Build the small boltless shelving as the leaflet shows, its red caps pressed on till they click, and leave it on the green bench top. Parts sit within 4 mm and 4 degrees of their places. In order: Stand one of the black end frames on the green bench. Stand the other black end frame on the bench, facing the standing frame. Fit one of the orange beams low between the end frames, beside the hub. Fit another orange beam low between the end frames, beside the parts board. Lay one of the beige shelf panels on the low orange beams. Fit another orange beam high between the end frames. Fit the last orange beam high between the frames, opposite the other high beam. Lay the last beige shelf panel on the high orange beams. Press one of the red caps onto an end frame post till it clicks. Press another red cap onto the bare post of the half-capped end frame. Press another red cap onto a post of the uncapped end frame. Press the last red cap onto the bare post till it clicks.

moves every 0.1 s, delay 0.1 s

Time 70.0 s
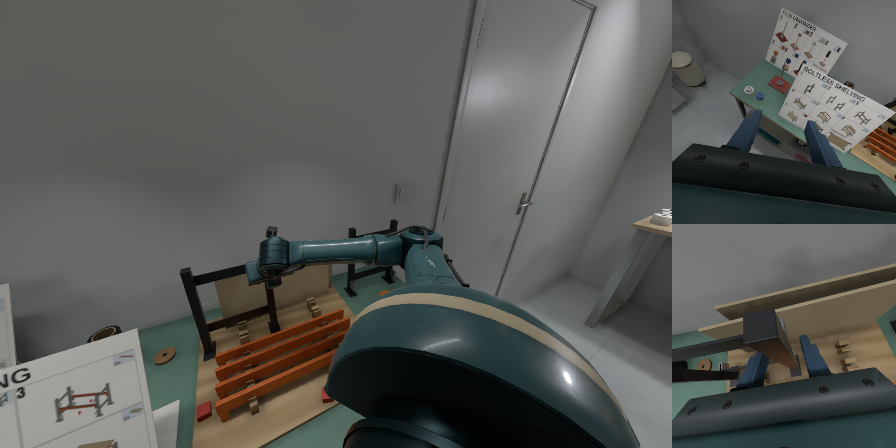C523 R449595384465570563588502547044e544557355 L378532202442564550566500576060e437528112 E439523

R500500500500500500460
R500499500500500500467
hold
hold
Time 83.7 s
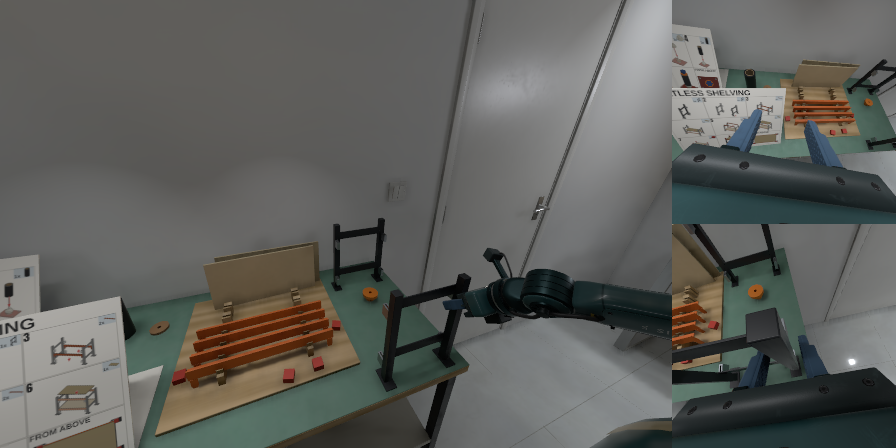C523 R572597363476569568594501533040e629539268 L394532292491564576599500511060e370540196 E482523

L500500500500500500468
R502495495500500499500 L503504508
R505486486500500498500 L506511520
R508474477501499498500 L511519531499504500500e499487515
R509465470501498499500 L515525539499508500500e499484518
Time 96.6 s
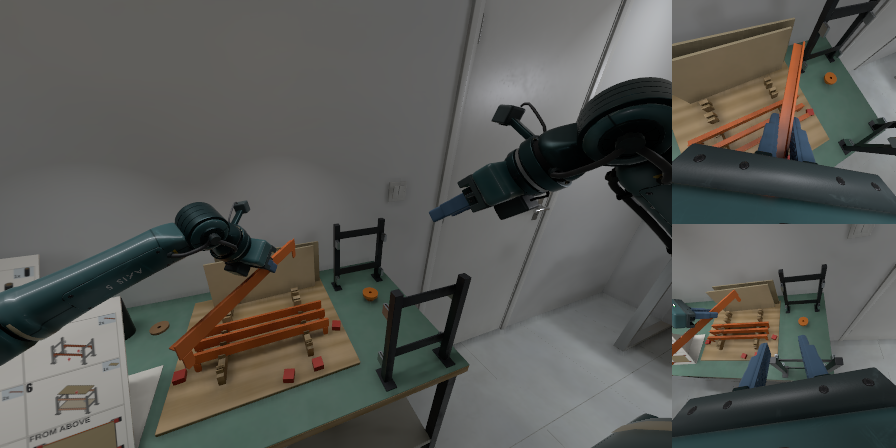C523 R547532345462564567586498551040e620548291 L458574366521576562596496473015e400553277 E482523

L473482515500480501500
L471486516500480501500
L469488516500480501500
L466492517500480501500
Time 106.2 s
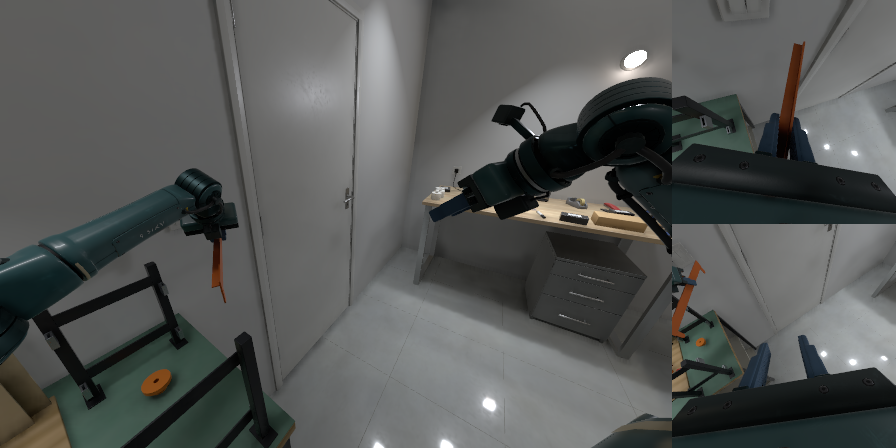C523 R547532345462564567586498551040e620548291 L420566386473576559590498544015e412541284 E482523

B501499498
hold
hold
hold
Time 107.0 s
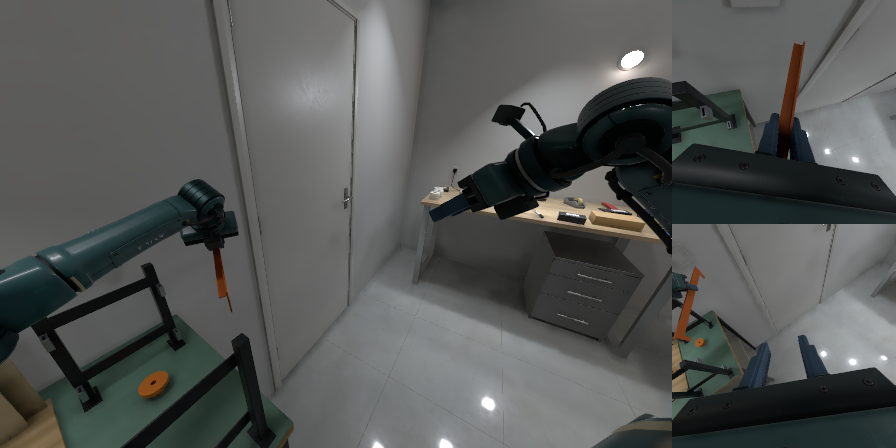C523 R547532345462564567586498551040e620548291 L418572382467576556585498552015e410544283 E482523

L494532478499481500500
L494531478499481500500
L493534477499481499500
L494537476499482499500
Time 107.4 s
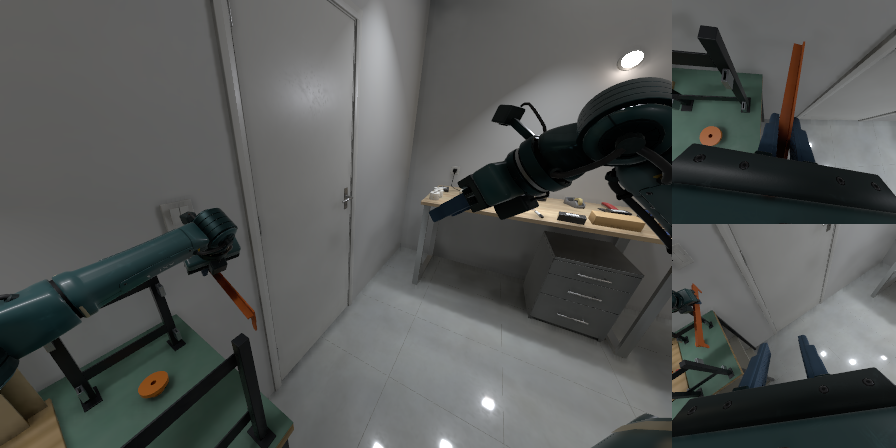C523 R547532345462564567586498551040e620548291 L416586373453576544567499574015e408550282 E482523

L494543474499488500500
L494546473499494500500
L494548474
L495545478
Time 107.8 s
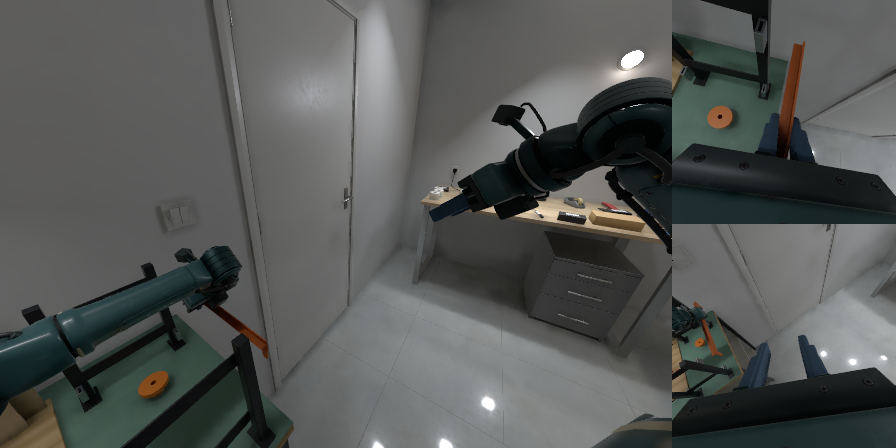C523 R547532345462564567586498551040e620548291 L413604362447577536555500583015e405559279 E482523

L497537485
L499526492
L500514498
hold
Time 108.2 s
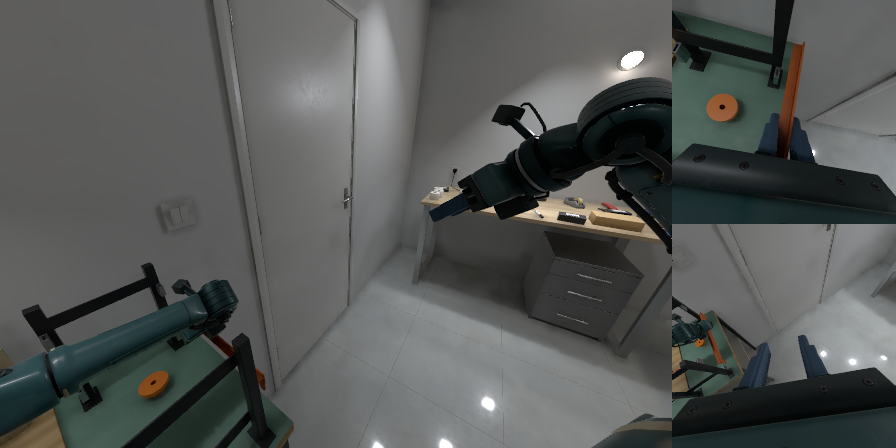C523 R547532345462564567586498551040e620548291 L412619357447577535555500583015e401567275 E482523

L501499500
hold
hold
L499500497
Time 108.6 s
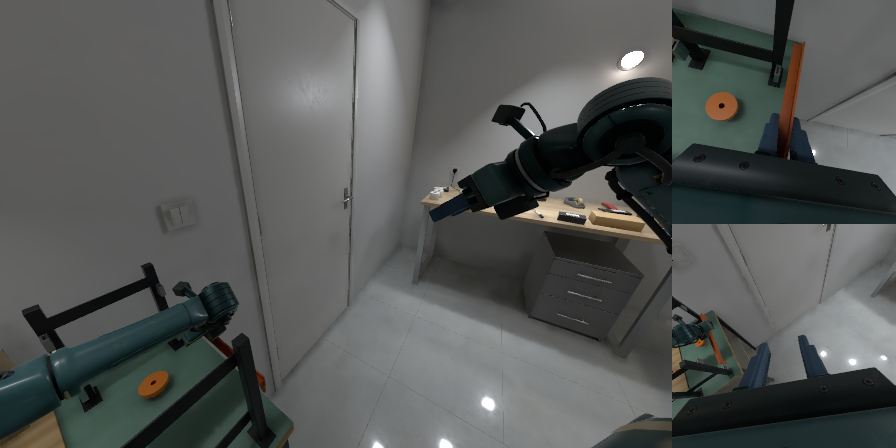C523 R547532345462564567586498551040e620548291 L412619357447577535555500583015e401568275 E482523

L497500493499500499500
L495500489
L492500488
L492501488
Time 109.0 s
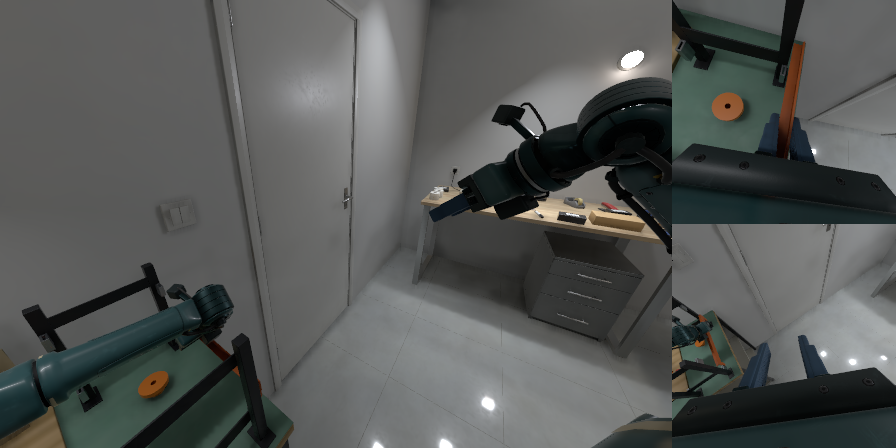C523 R547532345462564567586498551040e620548291 L411619354448578535555500583015e399568273 E482523

L493501489
L496500493
hold
hold
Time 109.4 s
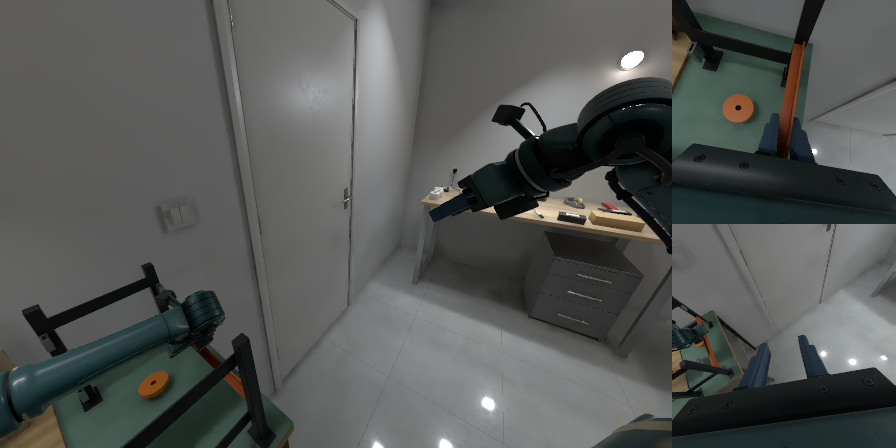C523 R547532345462564567586498551040e620548291 L408619350447578535555500583015e395568270 E482523

hold
L500502500
L500505500
L500506500
L500505500
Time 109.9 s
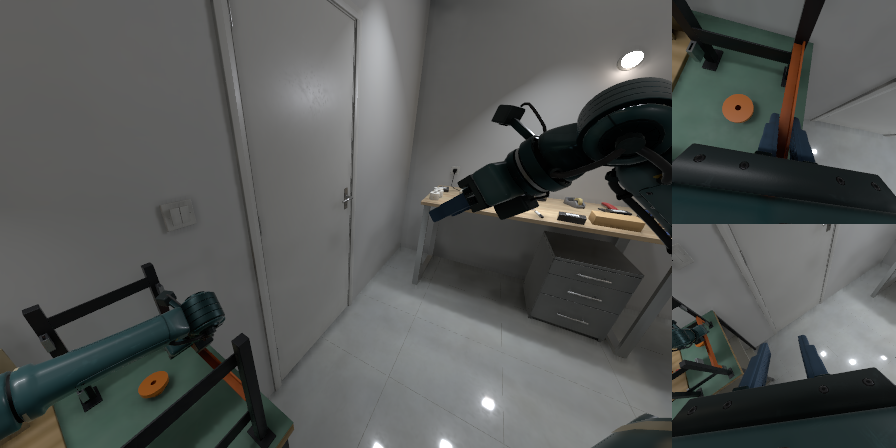C523 R547532345462564567586498551040e620548291 L408621350447578535555500583015e395568270 E482523

L500504500
L500504500
hold
hold
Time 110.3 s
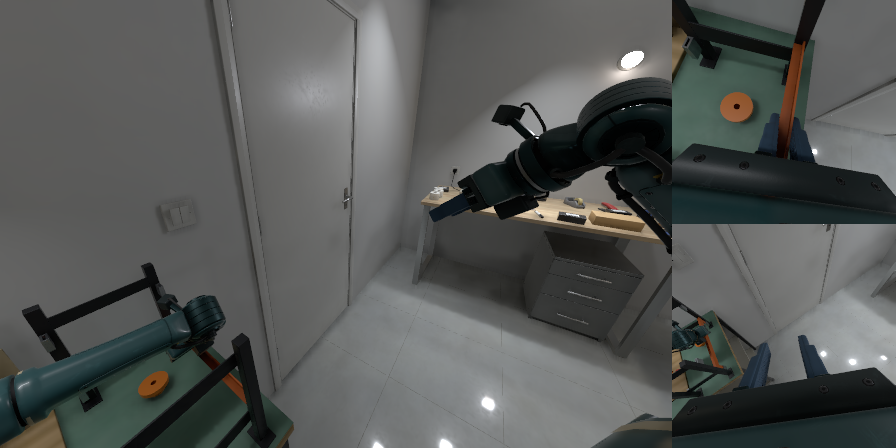C523 R547532345462564567586498551040e620548291 L408623350447578535555500583015e396569269 E482523

L500504500
L500507500
L500509500
L500507500
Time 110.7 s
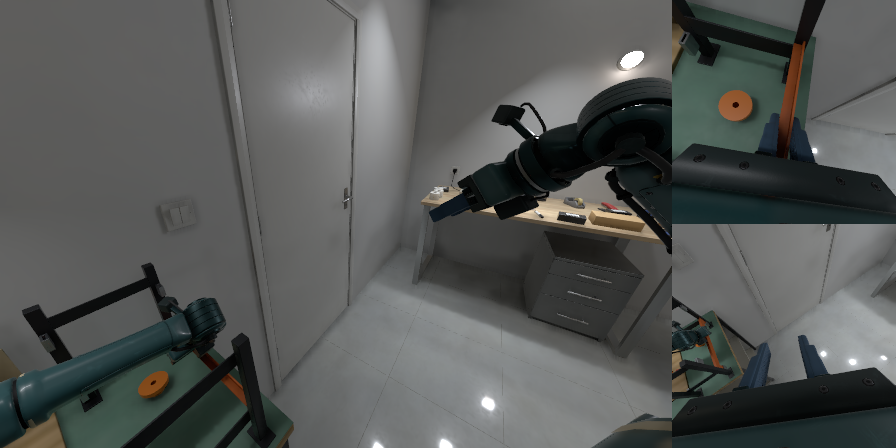C523 R547532345462564567586498551040e620548291 L408625350448578535555500583015e396570269 E482523

L500507500
L500507500
L500506500
L500506500
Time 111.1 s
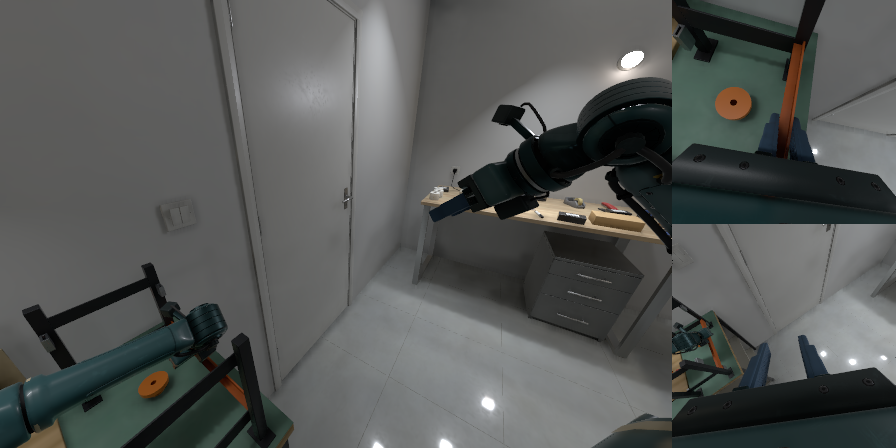C523 R547532345462564567586498551040e620548291 L408628350447578535555500583015e397571269 E482523

L500504500500500500500
L500504500
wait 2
L500500500
hold
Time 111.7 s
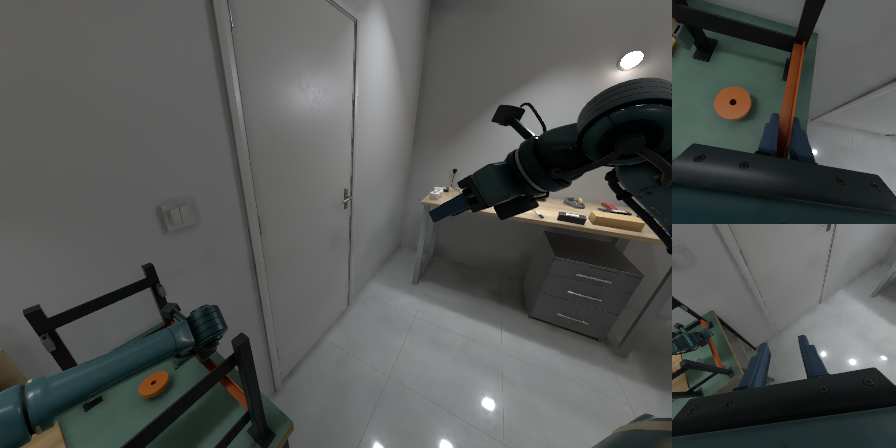C523 R547532345462564567586498551040e620548291 L408628350447577535555500583015e397572270 E482523

hold
hold
L500501501500500500517
hold
L500500500
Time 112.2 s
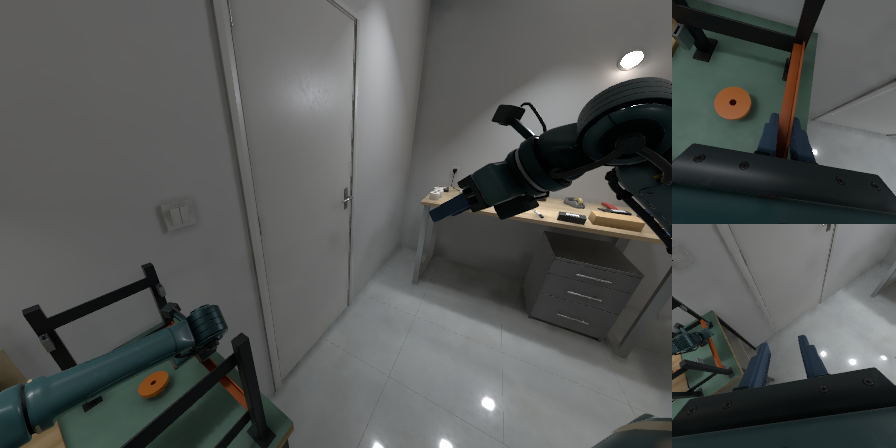C523 R547532345462564567586498551040e620548291 L408628350447577535555500583020e397572270 E482523

hold
L500495500
L500484500501499500500
L497471501501497501500
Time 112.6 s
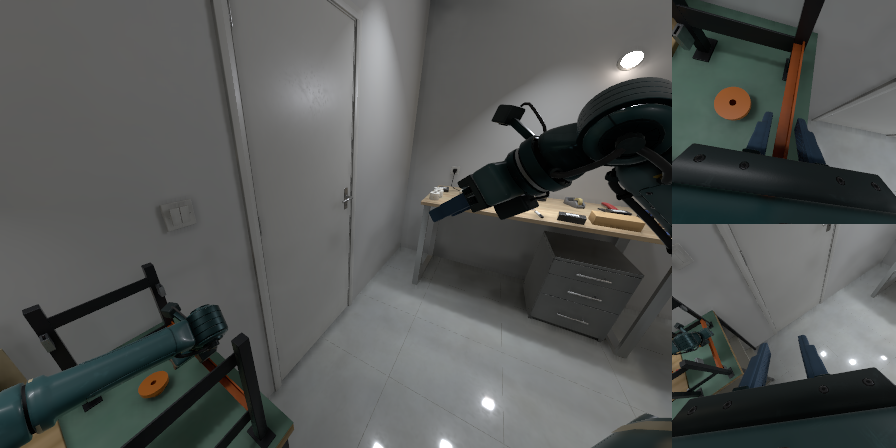C523 R547532345462564567586498551040e620548291 L408628350447577535555500583032e397572270 E482523

L490461503500493501500
L486458505500490500496
L485464506500490500500
L487475505499493500500
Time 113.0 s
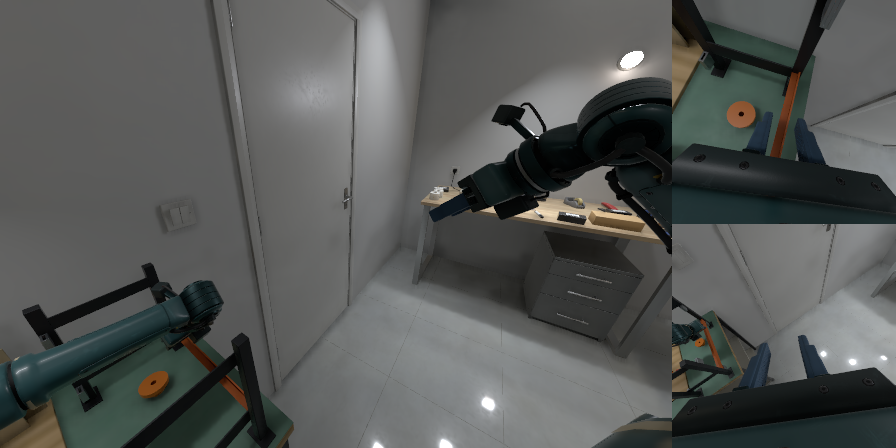C523 R547532345462564567586498551040e620548291 L405613351444577531548500588028e396565271 E482523

L492487503
L498497501500499500500
hold
hold
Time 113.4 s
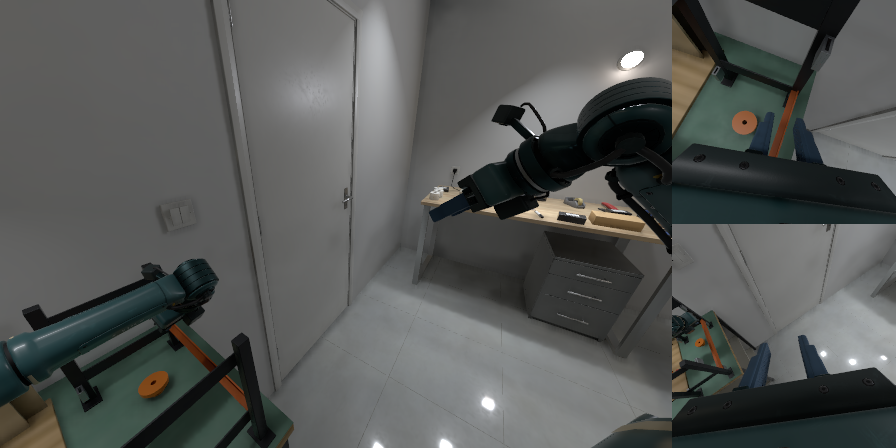C523 R547532345462564567586498551040e620548291 L401606353442577527542500591028e397562273 E482523

L500500500
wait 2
B500499502
B499496509
B499490521
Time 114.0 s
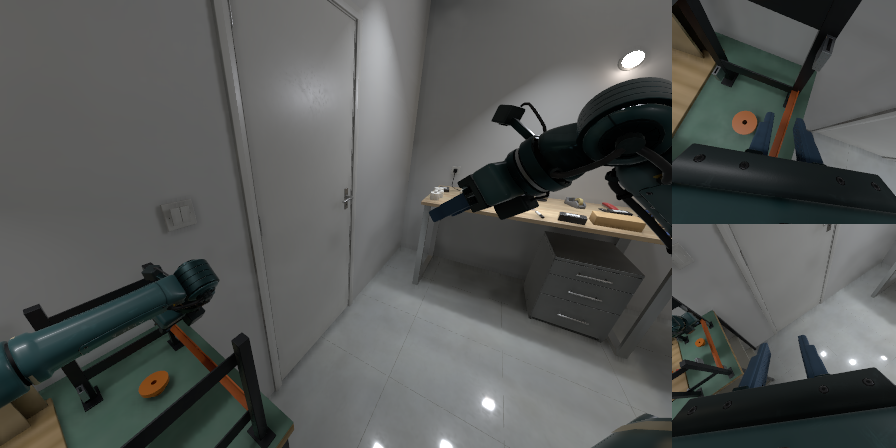C523 R547532345462564567586498551040e620548291 L401606353442577527542500591028e397562273 E482523

B498484534
B498478546
B498473556
B498469564
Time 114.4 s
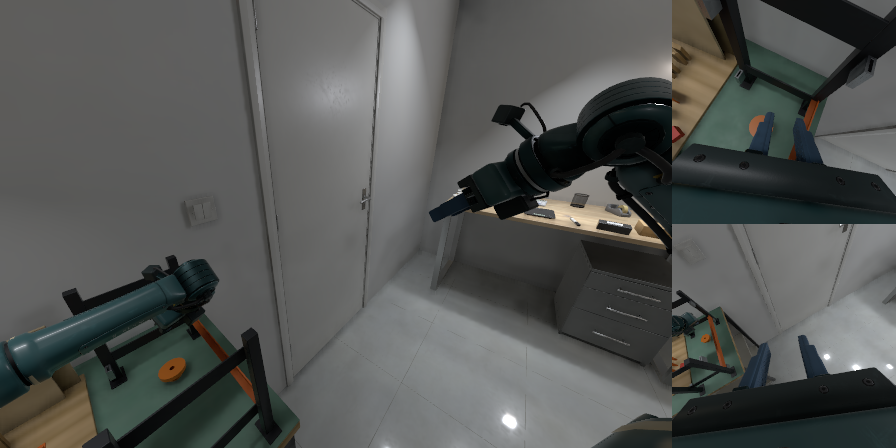C523 R547532345462564567586498551040e620548288 L401606353442577527542500591028e396562275 E482523

B497466571
B497464575
B497463577
B498463577
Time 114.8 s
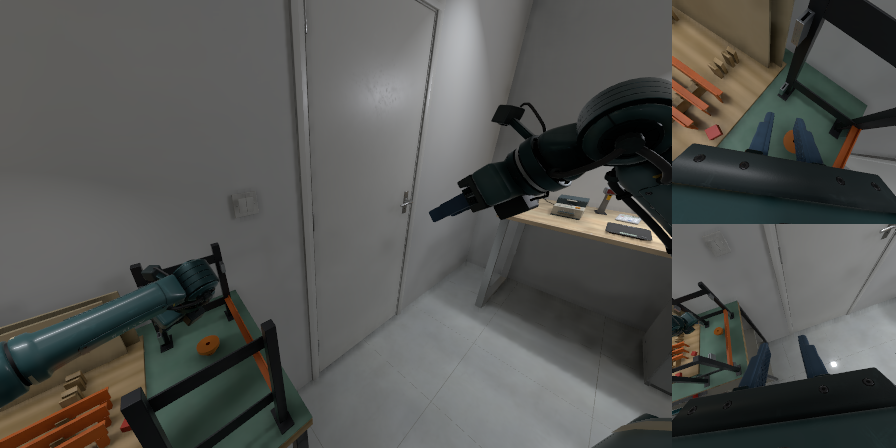C523 R547532345462564567586498551040e620548288 L401606353442577527542500591028e396562276 E482523

B498464575
B498466570
B498470563
B498474554
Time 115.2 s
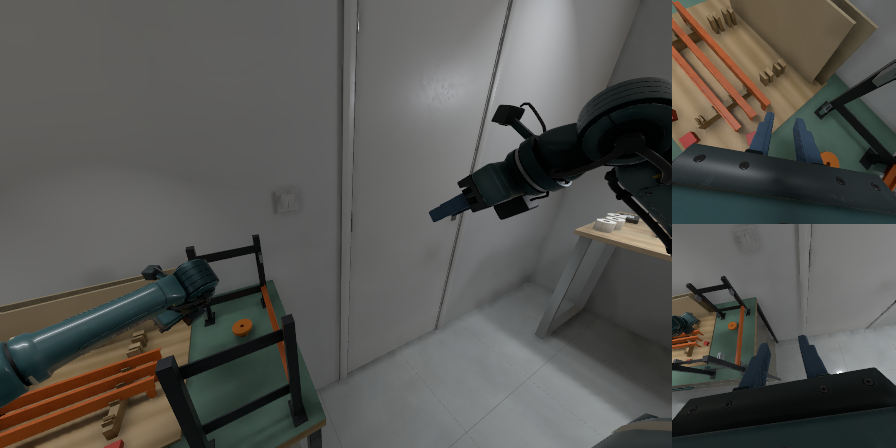C523 R547532345462564567586498551040e620548288 L401606353442577527542500591028e396562275 E482523

B498479544
B498484533
B499490521
L499500500
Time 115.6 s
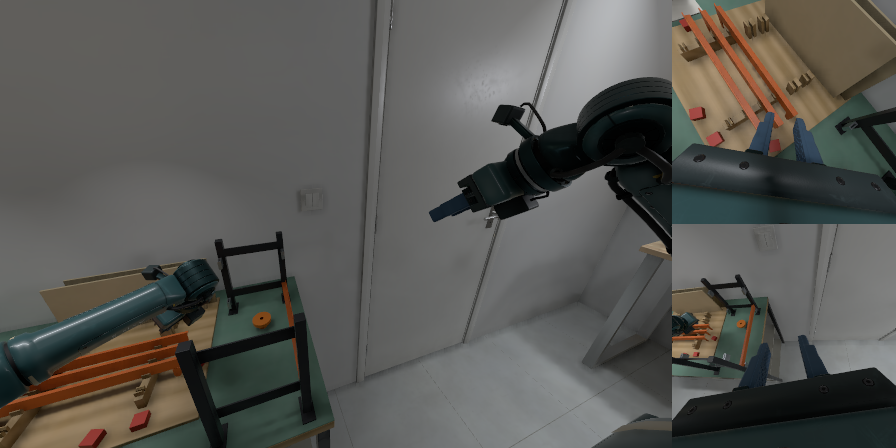C523 R547532345462564567586498551040e620548290 L401606353442577527542500591028e396562273 E482523

hold
hold
hold
hold
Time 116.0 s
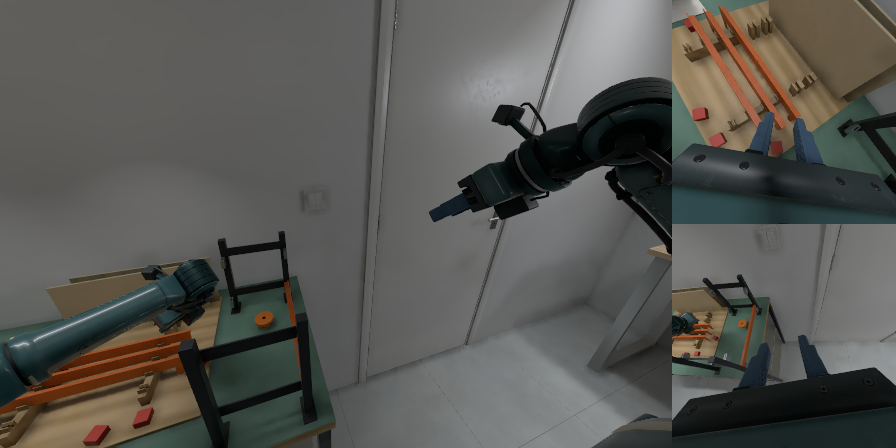C523 R547532345462564567586498551040e620548291 L401606353442577527542500591028e397562273 E482523

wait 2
E503500
E520502
E551505
E585509
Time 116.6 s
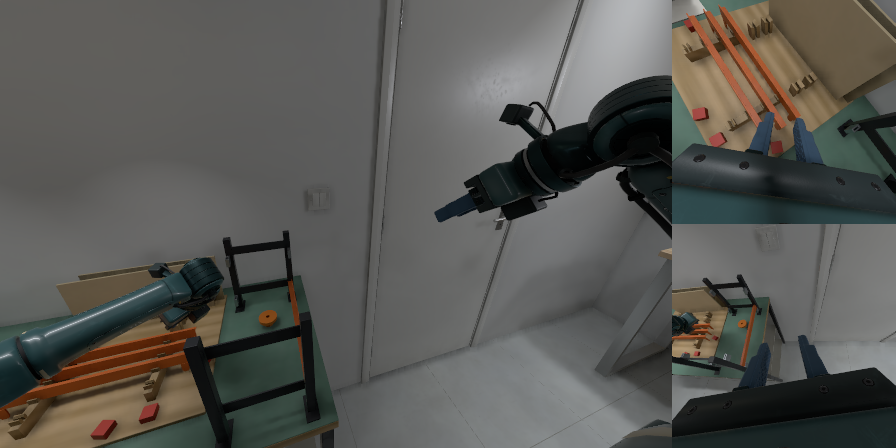C523 R551532343465564568588498547040e623548286 L406606357443577529546500589028e398562277 E484523

E611512
E621513
E612512
E586509
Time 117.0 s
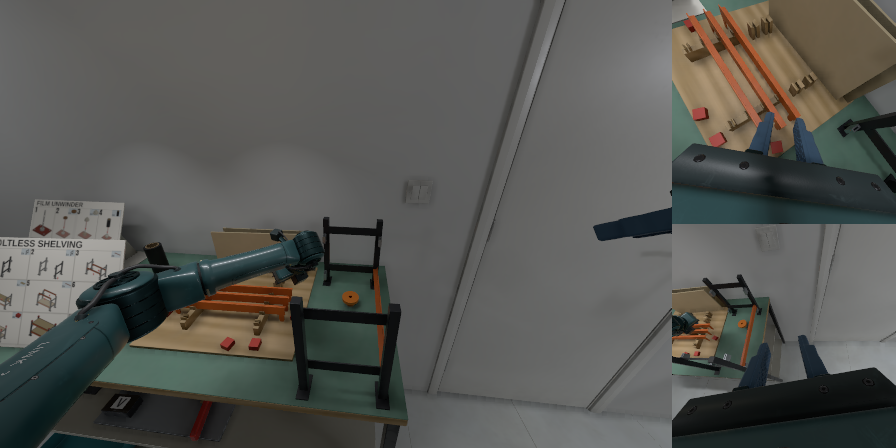C526 R596531311498564577600498505040e636547229 L471605385461577551579500561028e429561316 E510525

hold
hold
hold
hold
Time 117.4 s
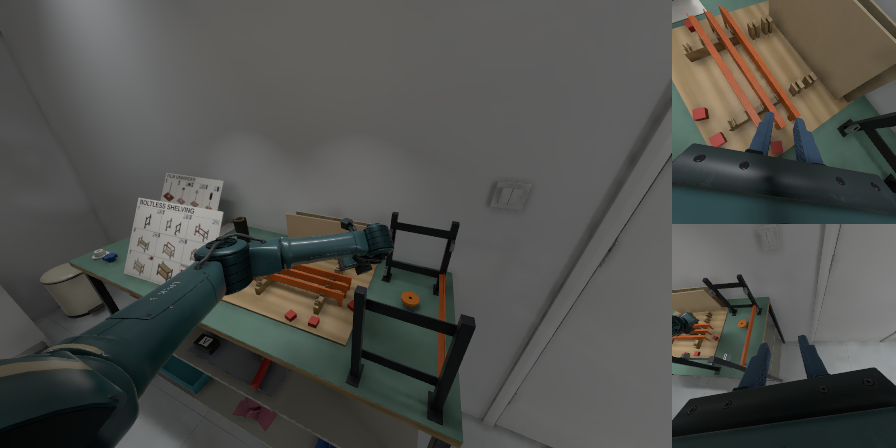C527 R612531287515564576598498482040e633547198 L508605388474577558591500541028e452561330 E523527

hold
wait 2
L487504504500496500500
L473509508500491500500
L464512510500486500500
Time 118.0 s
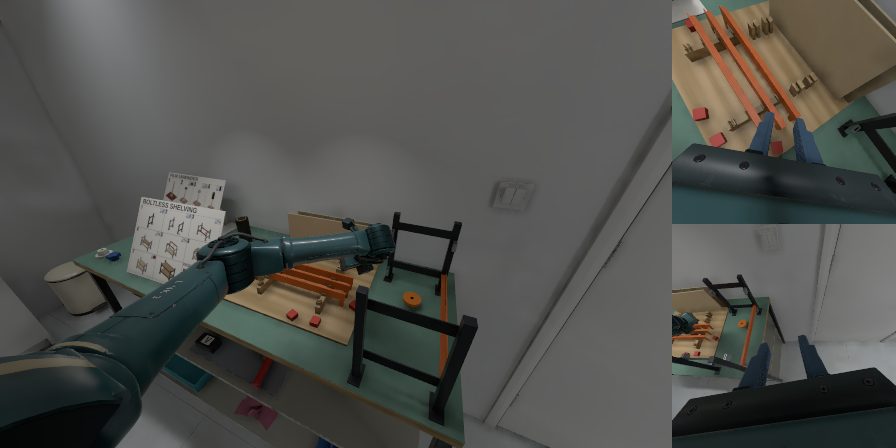C527 R613531286516564575598498482040e632547197 L507605389473577558591500542028e451561331 E523527

L462513510500483500500
L463512509500481500500
L465511509499481500500
L466510508499481500500e499497501
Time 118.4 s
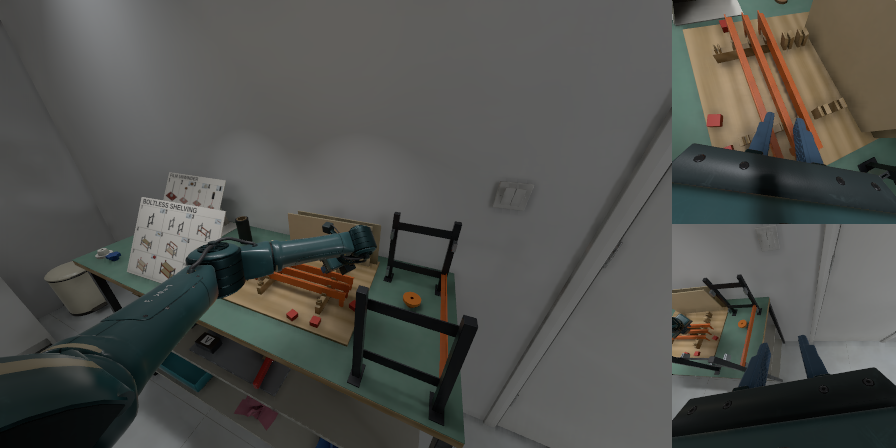C527 R613531286516564575598498482040e632547197 L491610392460577550578500562028e447563330 E523527

L466511508500481500500e499495501
L466510509500482500500
L465510509500482500500
L462510510500482501500
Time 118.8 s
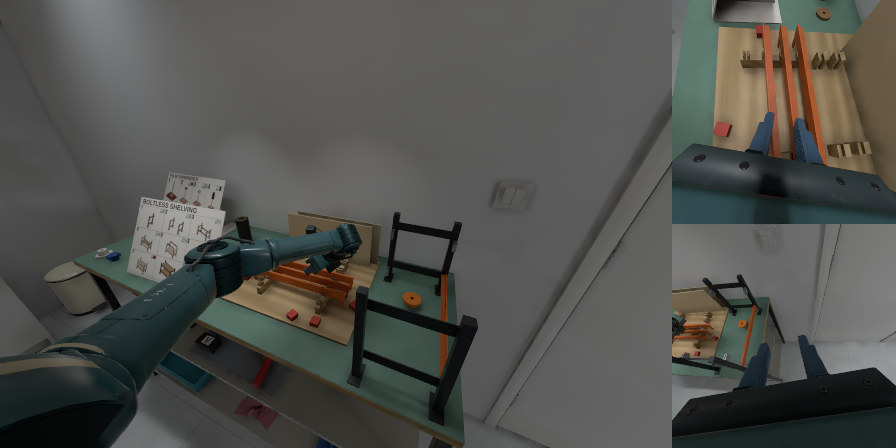C527 R613531286516564575598498482040e632547197 L477615396448578536558501581028e446562330 E523527

L462510510500484501500
L469511509500489500500
L479511506500494500500
L490507503
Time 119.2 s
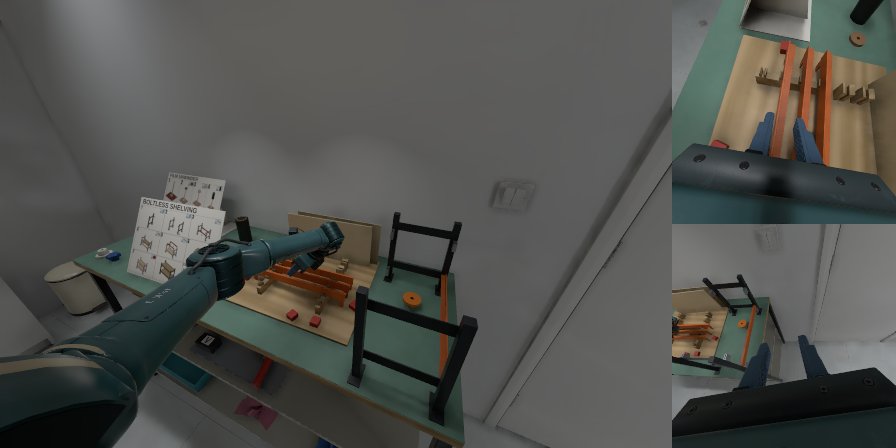C527 R613531286516564575598498482040e632547197 L462619400441577524539501592028e447564330 E523527

L497502501
hold
hold
L494507503498500501500
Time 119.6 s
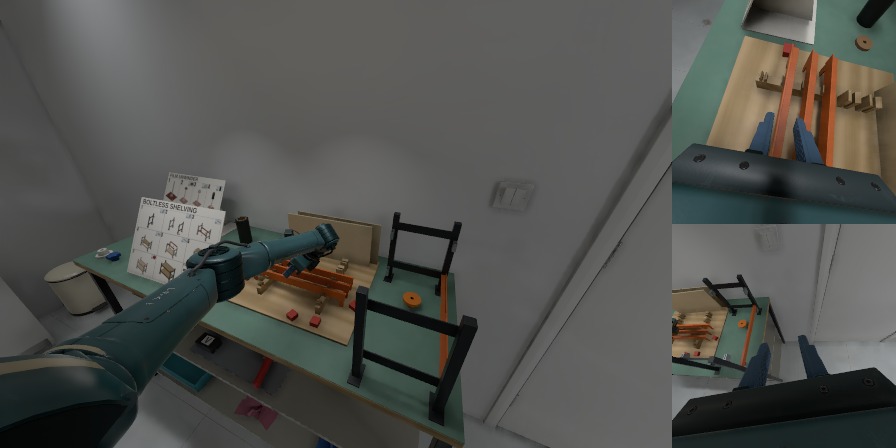C527 R613531286516564575598498482040e632547197 L459621401441577523537501593028e447565330 E523527

L487514505496500502500
L483520506
L483521506
L486518504
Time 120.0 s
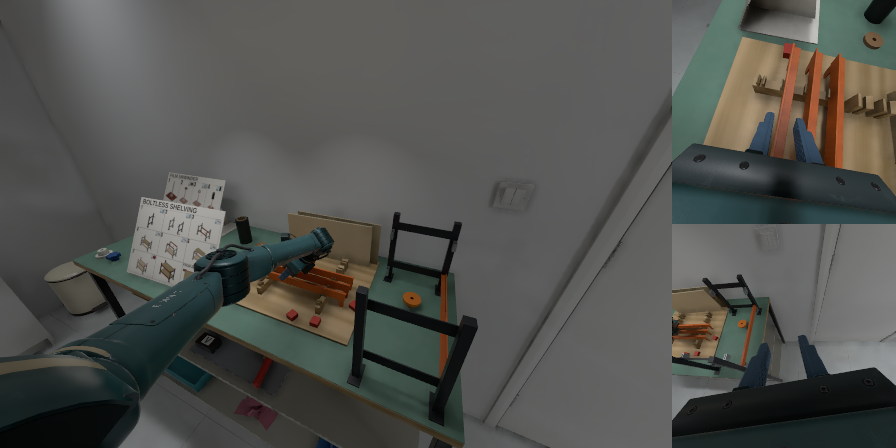C527 R613531286516564575598498482040e632547197 L453627402439577520537505593028e449566329 E523527

L491512503
L496506502
hold
hold
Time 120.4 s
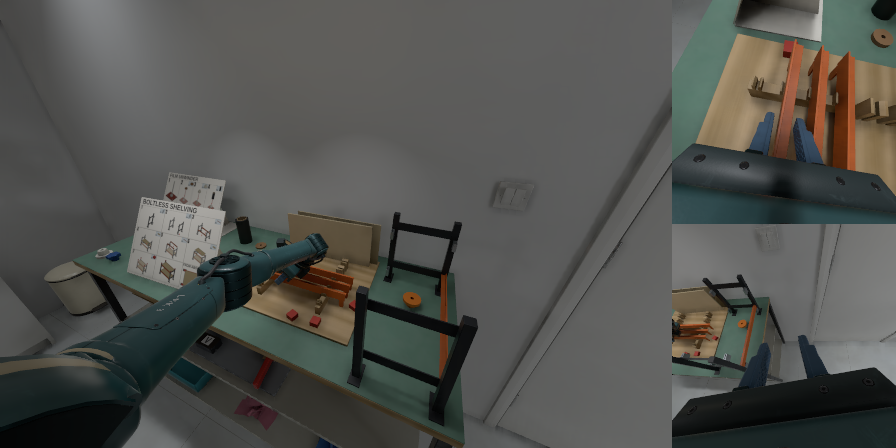C527 R613531286516564575598498482040e632547197 L450632404439577520537505593028e450569329 E523527

L499500500500500500472
hold
hold
hold
hold
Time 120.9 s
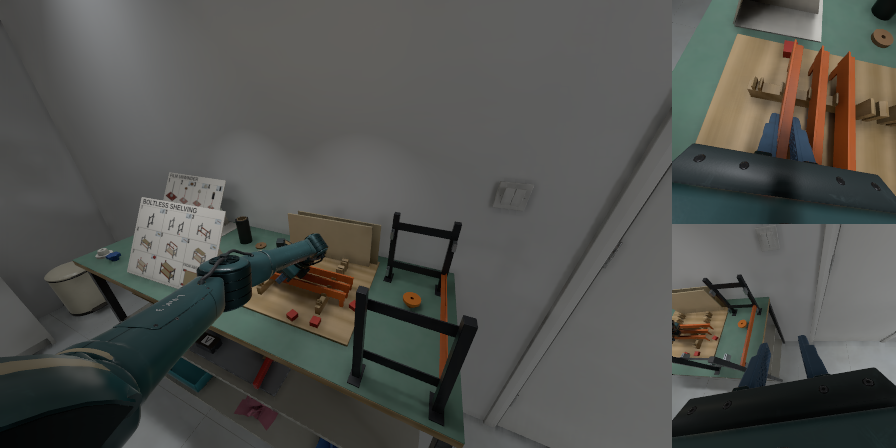C527 R613531286516564575598498482040e632547197 L450632404439577520537505593015e450569329 E523527

hold
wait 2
L500485500
L500469500
L500453500500502499500
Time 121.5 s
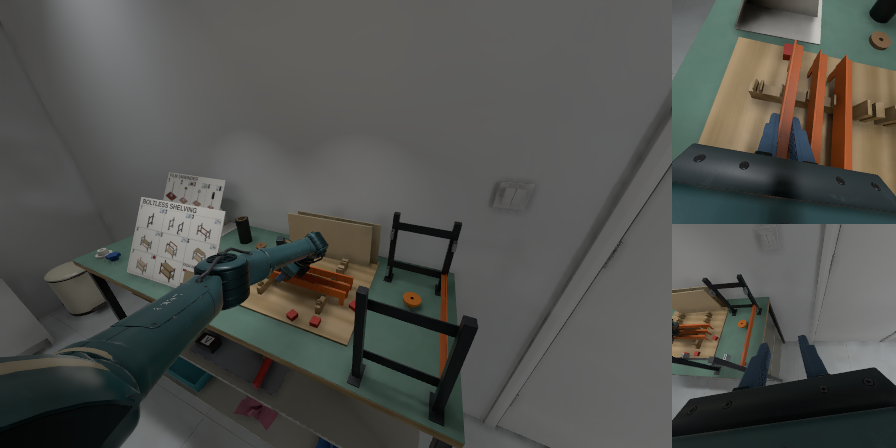C527 R613531286516564575598498482040e632547197 L450628403439577520537505593015e449568329 E523527

L501446500500505499500
L503444501500510499500
L506446501500515499500
L508451499500518499500
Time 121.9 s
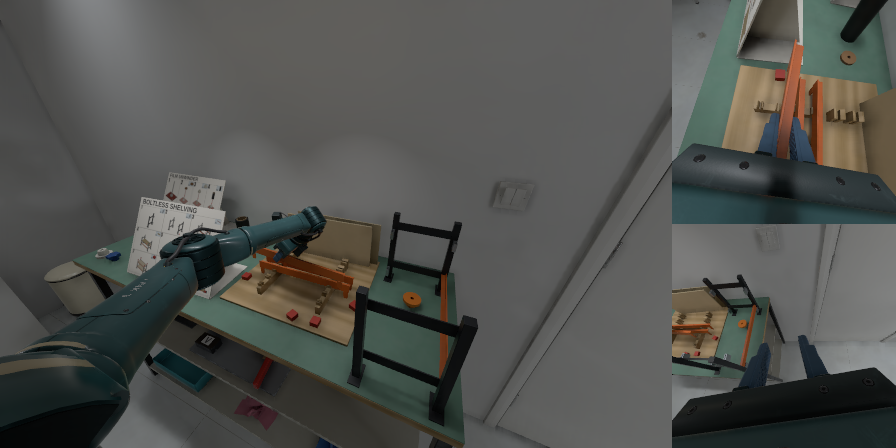C527 R613531286516564575598498482040e632547197 L451606404443577527547504588015e438558330 E523527

L510455498500519499500
L513459497500519499500
L515461496500519499500
L518464494500518499500
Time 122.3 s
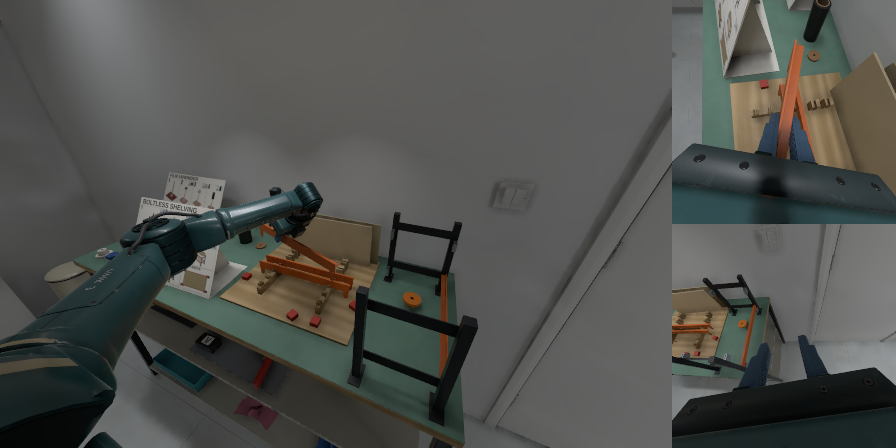C527 R613531286516564575598498482040e632547197 L456588403453578542570503571015e428550329 E523527

L521466492500518499500
L525467490500519499500
L528468489500519499500
L532469486500519499500
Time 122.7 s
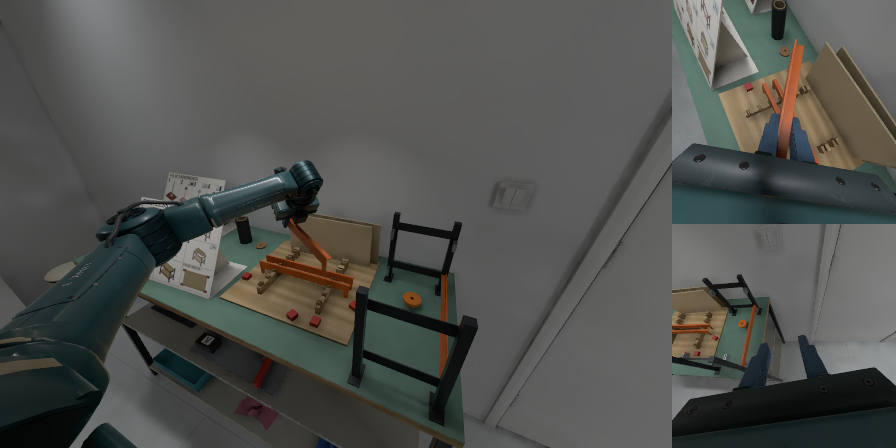C527 R613531286516564575598498482040e632547197 L465573399468578554587502549015e423545327 E523527

L536470483500518499500
L535475483501515499500
L530482485500511499500
L518491491
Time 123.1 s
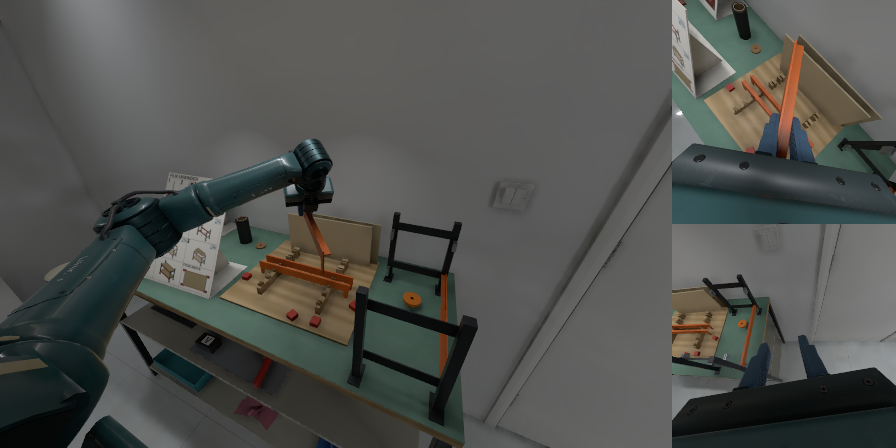C527 R613531286516564575598498482040e632547197 L479562393483577561596500527015e424541328 E523527

L507497497500502500500
hold
L499500500
hold
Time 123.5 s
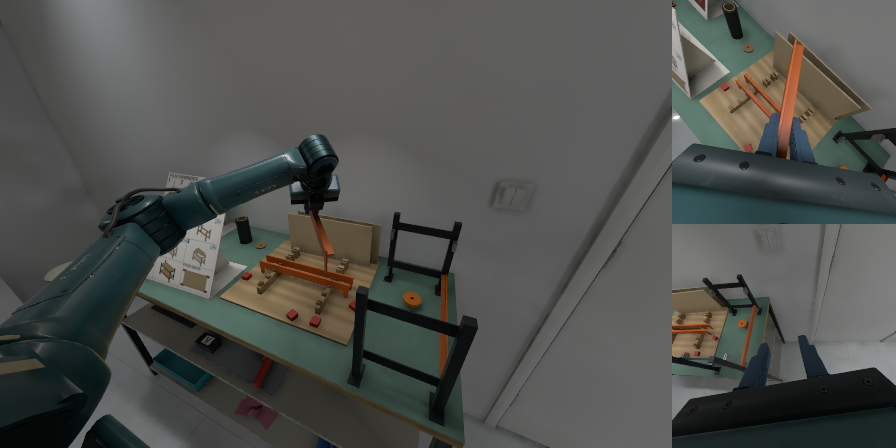C527 R613531286516564575598498482040e632547197 L482561392485577562597500524015e426540328 E523527

L499499500499500500500
B500501499
L500499500 B500503497
B500507493
B500511489
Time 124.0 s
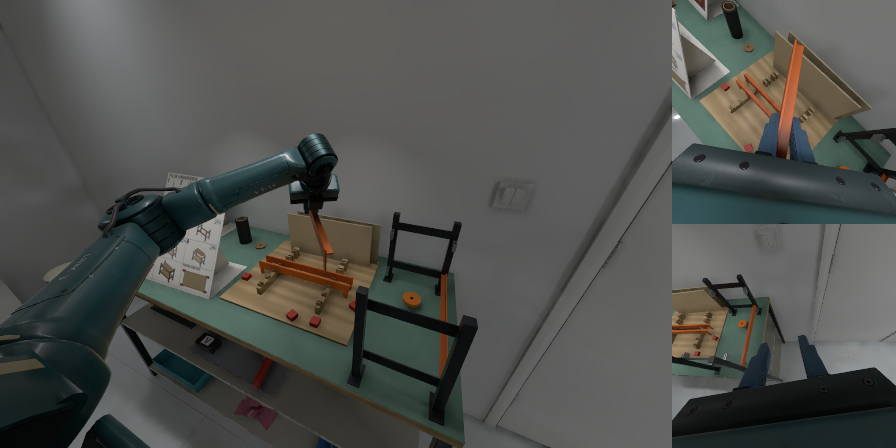C527 R613531286516564575598498482040e632547197 L482561392485578561597500524015e425540328 E523527

B499515486
B499518483
B499521479
B500524476
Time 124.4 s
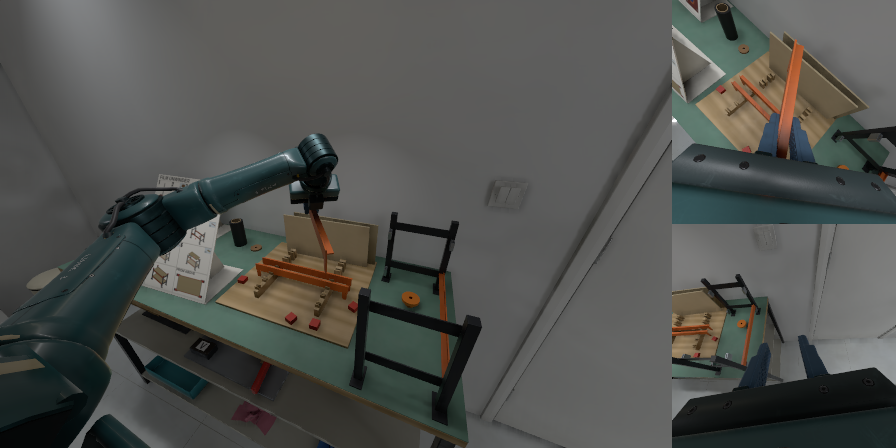C527 R613531286516564575598498482040e632547197 L482561392485578561597500524015e426540328 E523527

B499527473
B499530471
B499532468
B500534466
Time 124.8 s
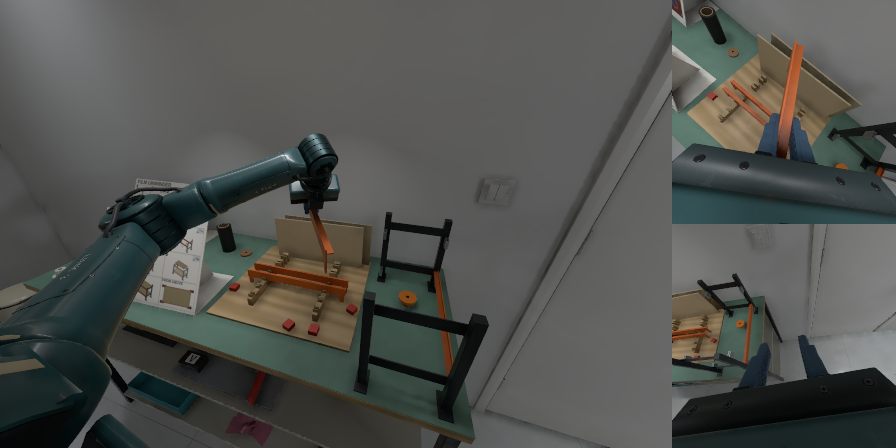C527 R613531286516564575598498482040e632547197 L482561392485578561597500524015e426540328 E523527

L500500500 B500536464
B500537463
B499539461
B499540461
